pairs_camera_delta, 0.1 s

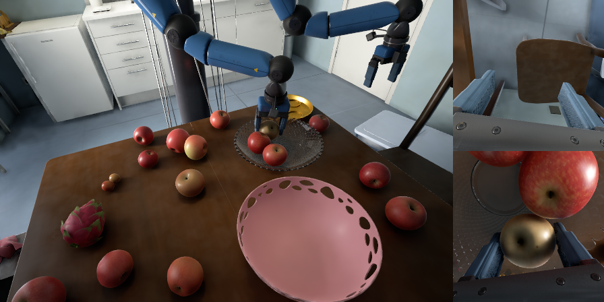R 148 -73 836, -2 70 71, -100 -2 -1, 72. L 556 -255 866, 6 75 65, 95 -24 18, 94. Base. Camera 544, -6 -76 -65

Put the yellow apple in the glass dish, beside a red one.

R: position x=+0 y=+0 z=+0 grip=-4 | L: position x=+0 y=+0 z=+0 | base forward=+0 left=+0 turn_left=+0.0
